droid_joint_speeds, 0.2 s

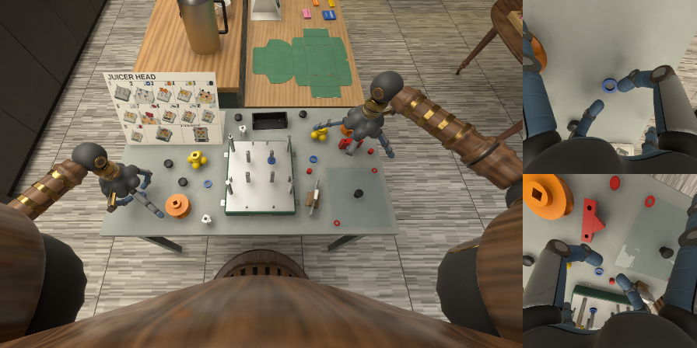R joints 69 62 -99 109 60 -91 -113, 596 -344 128, 0 0 -100, -90 43 0, 41, tips 0 -30 163, 146 0 158, 0 30 163, -145 0 157. L joints 100 62 -118 115 53 -79 -13, 427 482 32, 0 0 -100, -78 63 0, 41, tips 0 31 163, 146 0 157, 0 -30 162, -144 0 160. Torso joints 462. Base. Head 0 64. Camera 97 1 885, 44 0 -90, 0 -100 0

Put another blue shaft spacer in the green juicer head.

[0.00, 0.00, 0.00, 0.00, 0.00, 0.00, 0.00, 0.79, 0.000, 0.000, 0.000, 0.000, 0.000, 0.000, 0.000, 0.000, 0.000, 0.000, 0.000, 0.000, -0.01, -0.09, -0.10, -0.17, -0.10, 0.13, -0.05, 0.79, 0.000, 0.000, 0.000, 0.000, 0.000, 0.000, 0.000, 0.000, 0.000, 0.000, 0.000, 0.000, 0.001, 0.000, 0.000, 0.00, 0.00, 0.00]
